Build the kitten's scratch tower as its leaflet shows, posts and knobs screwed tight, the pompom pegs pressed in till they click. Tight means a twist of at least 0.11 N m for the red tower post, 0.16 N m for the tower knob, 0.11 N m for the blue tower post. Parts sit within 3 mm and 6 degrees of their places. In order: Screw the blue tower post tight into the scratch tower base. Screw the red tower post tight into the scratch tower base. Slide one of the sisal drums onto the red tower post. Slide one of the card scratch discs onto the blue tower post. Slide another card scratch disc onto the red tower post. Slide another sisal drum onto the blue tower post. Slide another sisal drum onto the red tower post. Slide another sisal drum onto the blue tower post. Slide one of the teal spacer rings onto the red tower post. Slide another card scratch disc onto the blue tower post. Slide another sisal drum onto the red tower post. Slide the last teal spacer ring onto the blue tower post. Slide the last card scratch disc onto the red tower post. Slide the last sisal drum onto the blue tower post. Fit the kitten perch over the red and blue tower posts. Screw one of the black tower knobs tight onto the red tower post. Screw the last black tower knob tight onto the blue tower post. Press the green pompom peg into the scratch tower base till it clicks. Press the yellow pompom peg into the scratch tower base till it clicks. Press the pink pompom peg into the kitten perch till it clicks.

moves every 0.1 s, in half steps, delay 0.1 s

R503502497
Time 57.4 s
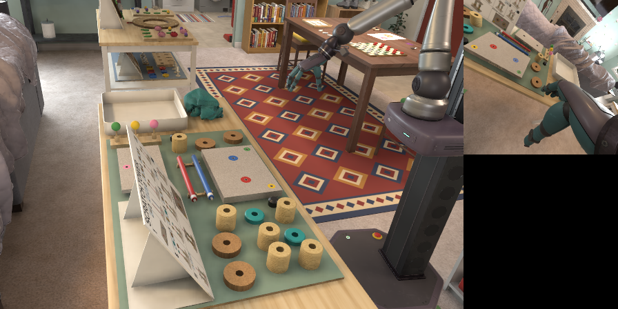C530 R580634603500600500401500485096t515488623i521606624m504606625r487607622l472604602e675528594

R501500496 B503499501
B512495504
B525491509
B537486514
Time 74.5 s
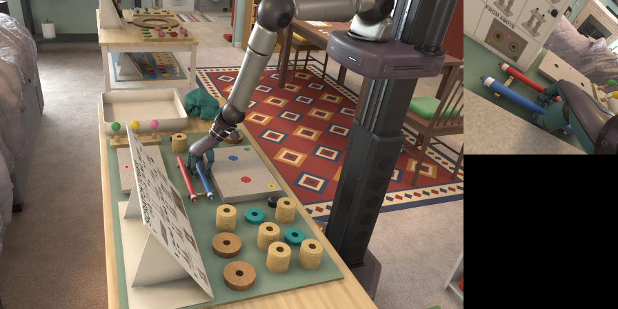C530 R486688526503600492405501470012t515532624i523559626m506559625r490542556l478542551e534553529

Re468488595
Re474492597
Re479500594
R500478500
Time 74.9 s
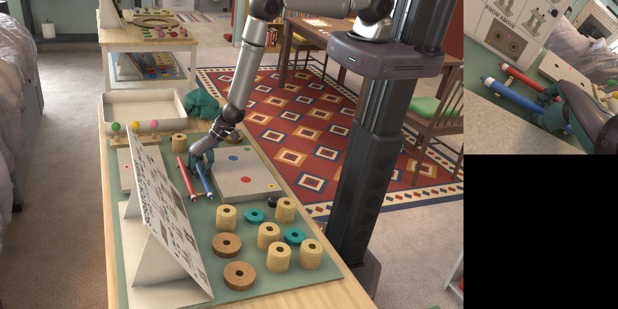C530 R486688526503600492405501470012t515532624i523559626m506559625r490542556l478542551e528551545

R500452500
R502416501e499420518
R504390501e505394520
R511378507502498501500
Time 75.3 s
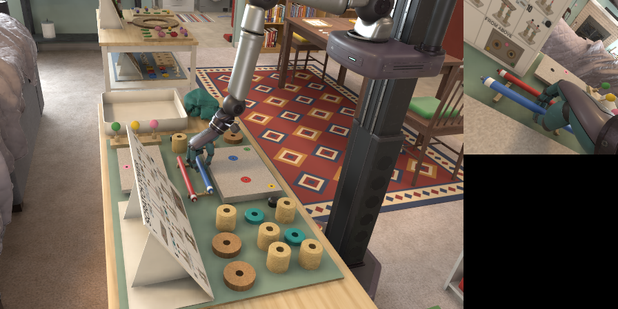C530 R486679526503600491405500470012t515532624i523559626m506559625r490542556l478542551e526544553

R519380513505498503500
R526404517516494510500
R529432516530490518500
R529456514541486525500
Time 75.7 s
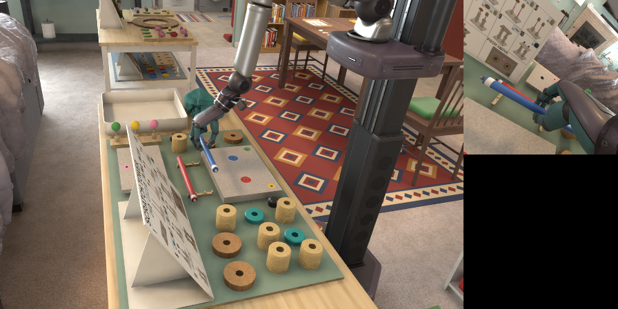C530 R489660528499600497405498468012t515532624i523559626m506559625r490542556l478542551e529525552

R529466514546484529500
R532468519548484531500
R535468524548484531500
R538470527547484533500
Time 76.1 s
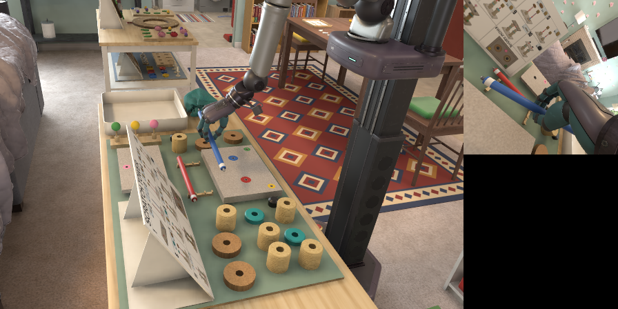C530 R493654532482596521409492458012t515532624i523559626m506559625r490542556l478542551e539519529

R538472527547484533500
R540472527548484531500
R538472529548486531500
R540472529548486531500
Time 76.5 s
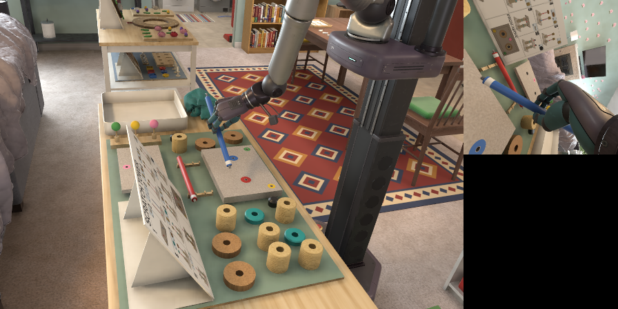C530 R499649537462582543416489447012t515532624i523559626m506559625r490542556l478542551e551523509

R540474529548486531500
R540472529548484531500
R539474531548484531500
R537474533547484533500t501518494i498490496r500501500
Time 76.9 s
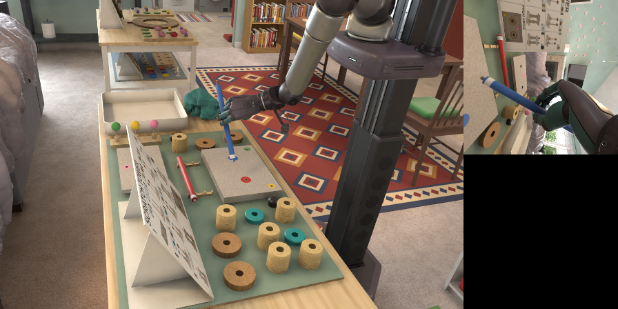C530 R505643542444559559423490437012t515532624i523559626m506559625r490542556l478542551e564533495

R539476533548484531500
R535478530546486531500
R532484527546486531500
R529494524540488527500
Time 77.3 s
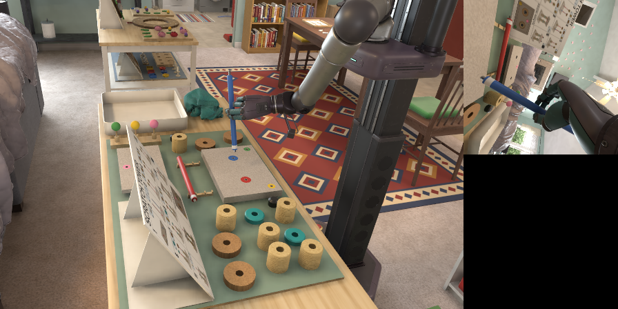C530 R511638547430530565431495428012t515532624i523559626m506559625r490543556l478542551e576547487

R527506524532490521500
R520524518519492513500
R513544514
R506552508503498503500
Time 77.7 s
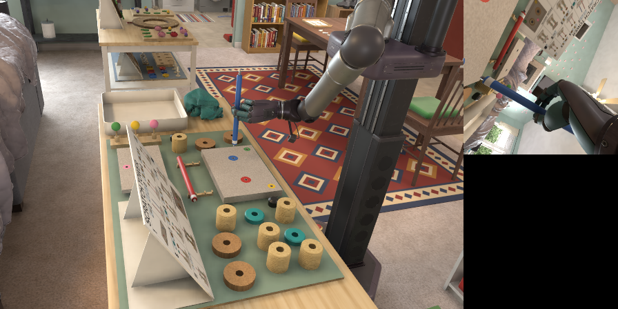C530 R514639551424510564435500424012t515532624i523559626m506559625r490543556l478542551e583561485

R503548505
R501536502
R501522502
R501512502
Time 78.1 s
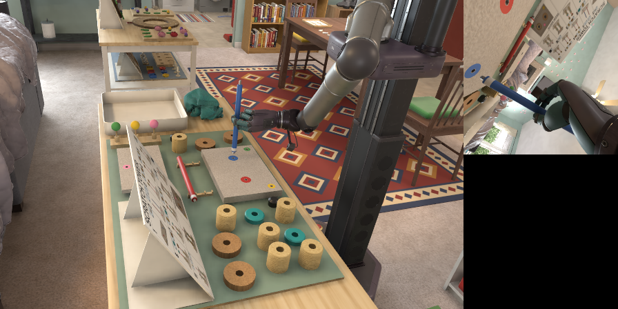C530 R515647551424508564436500423012t515532624i523559626m506559625r490543556l478542551e582569487

hold
hold
R501500502
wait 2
R501500502
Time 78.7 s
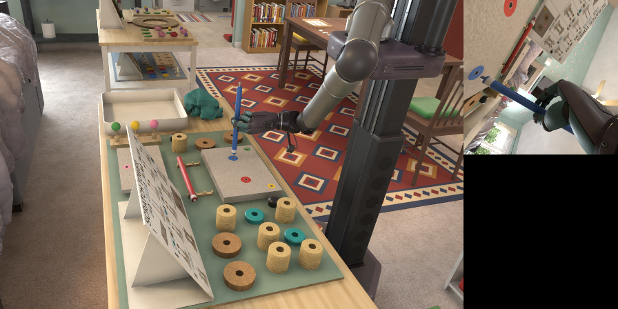C530 R515648551424508564436500423012t515532624i523559626m506559625r490543556l478542551e582570488

R502504501
R502508499
R502512499
R502512499
R502510501
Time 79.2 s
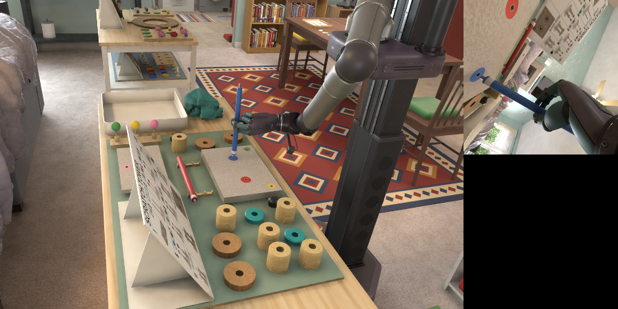C530 R515649550424508564436500423012t515532624i523559626m506559625r490543556l478542551e582571488

R502506501
R501504502
R501504502
R501504502e488500505
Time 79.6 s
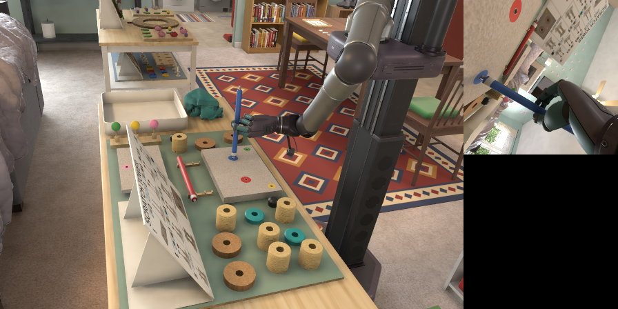C530 R515651550424508564436500423012t515532624i523559626m506559625r490543556l478542551e582572488

R501506502e481498507
R501498502e500500500
R501498502
hold
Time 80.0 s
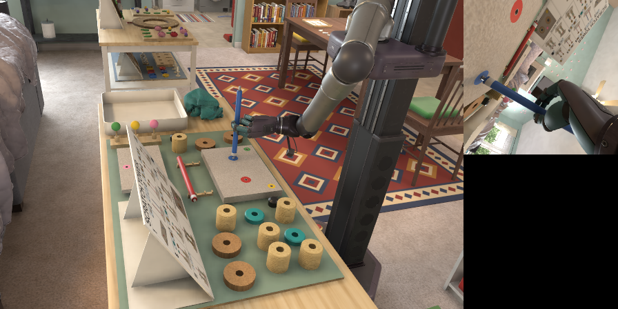C530 R515651550424508564436500423012t514532624i523559625m506560625r490543556l478542551e580572489

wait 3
R501498502
R501494502
R501488502
hold
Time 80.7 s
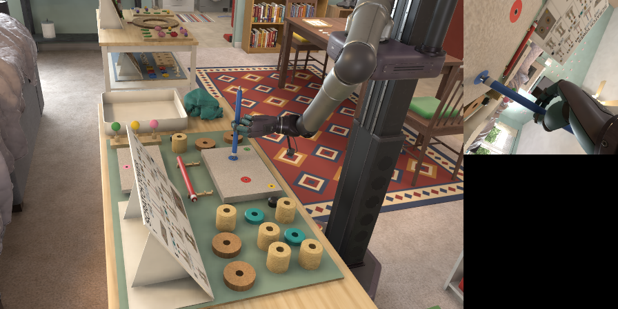C530 R515651550424509564436500423012t514532624i523559626m506560625r490543556l478542551e582572488

hold
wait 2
R501500502
R501502502
R499504502
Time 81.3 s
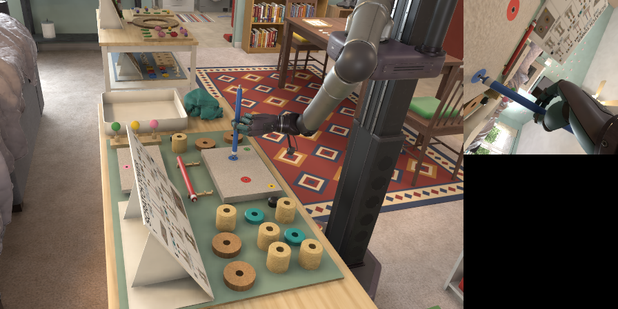C530 R515650550424508564436500423012t514532624i523559626m506560625r490543556l478542551e582571488

R499506502
hold
R501504502
R501504502
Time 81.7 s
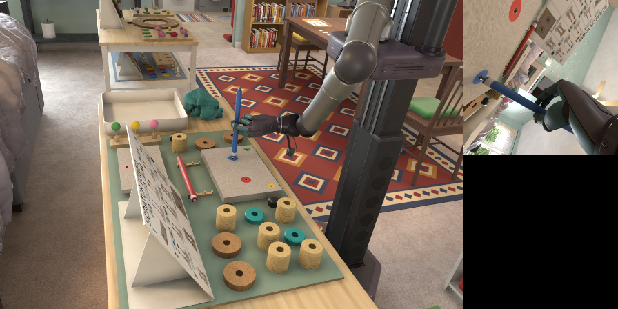C530 R515651550424508564436500423012t514532624i523559626m506560625r490543556l478542551e582572488

R501504502
R501504502
R501506502
R501498502
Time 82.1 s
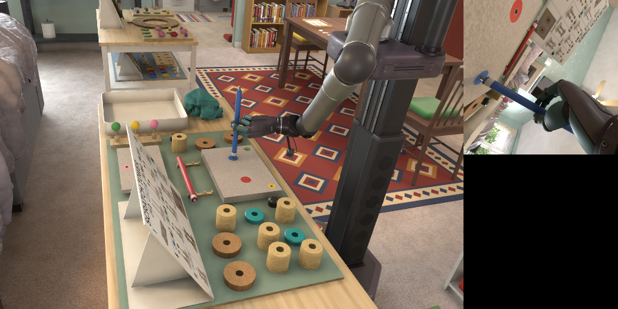C530 R515651550424508564436500423012t514532624i523559625m506560625r490543556l478542551e582573488

hold
hold
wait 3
R501494502
R501488502
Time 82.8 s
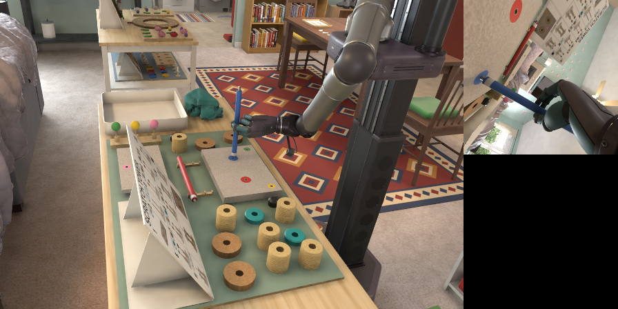C530 R515651550424508564436500423012t514532624i523559625m506560625r490543556l478542551e582572488

hold
hold
Rt503518494i499490496
R501498502
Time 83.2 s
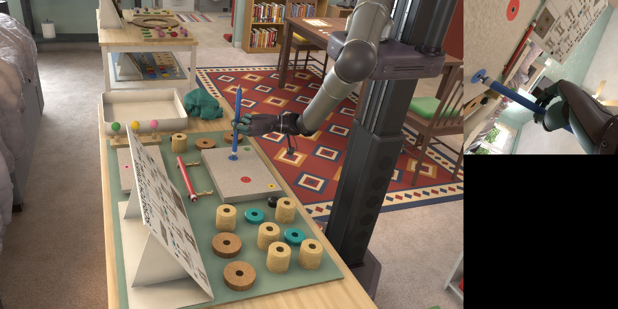C530 R515650550424509564436500423012t514532624i523559625m506560625r490543556l478542551e582571488

hold
hold
R501500502
R503504503
R504506501
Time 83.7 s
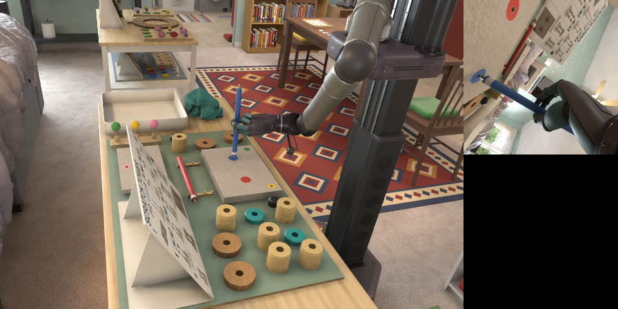C530 R515650550424508564436500423012t515532624i523559625m506560625r490543556l478542551e582571488

R504506501
R502504501
R501504502
R501504502
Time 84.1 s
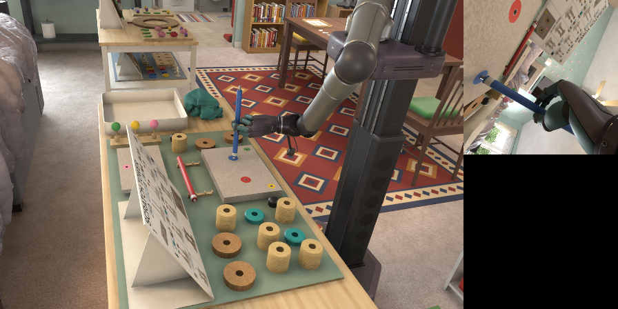C530 R515651550424508564436500423012t515532624i523559625m506560625r490543556l478542551e582572488

R501504502
R501506502
R501498502
hold
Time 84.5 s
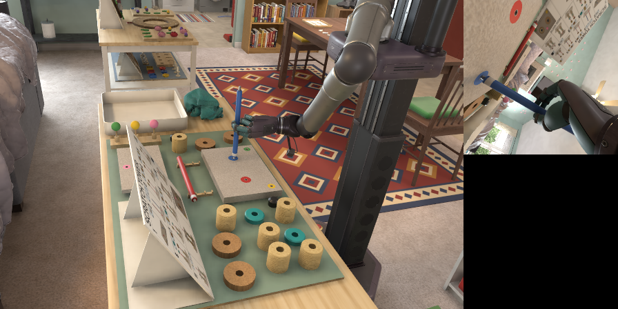C530 R515651550424508564436500423012t514532624i523559625m506560625r490543556l478542551e582573488

R501498502
hold
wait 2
R501494502
R501488502
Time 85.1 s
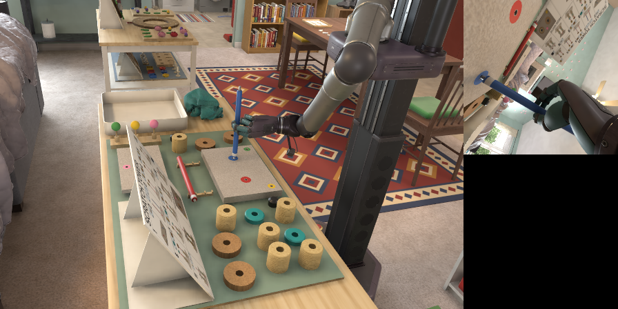C530 R515651550424508564436500423012t515532624i523559625m506560625r490543556l478542551e582572488

hold
hold
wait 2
R499498504
R497500505
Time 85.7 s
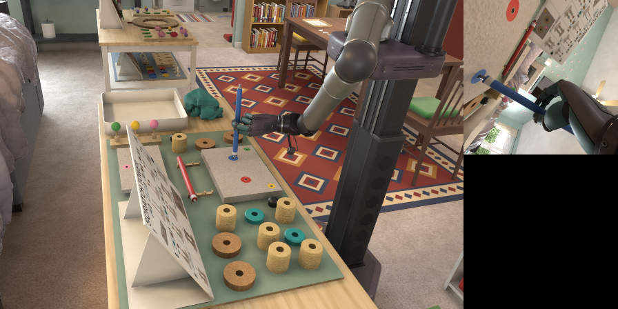C530 R515650550424509564436500423012t515532624i523559625m506560625r490543556l478542551e582571488

R496502507
R496504507
R497504505
hold
